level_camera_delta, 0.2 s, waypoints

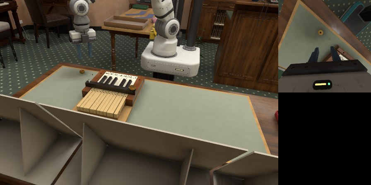R -248 398 917, 1 100 -1, 87 -1 49, 40. Base. Camera 529, 2 55 83, 100 -4 0

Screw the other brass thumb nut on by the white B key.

R465548532501478501500 B501500500
